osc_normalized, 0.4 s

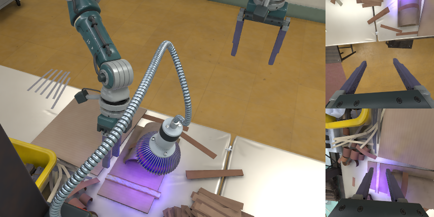R 260 -412 67, 20 -22 -95, -66 69 -30, 37. L 240 -24 256, 0 0 -100, -71 -71 0, 80. Camera 699 -475 710, -62 28 -73, 40 92 1

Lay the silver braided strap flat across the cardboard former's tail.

[-0.376, -0.116, 0.237, -0.021, 0.016, -0.001, -0.07, 0.000, 0.000, 0.000, 0.000, 0.000, 0.000, -1.00]
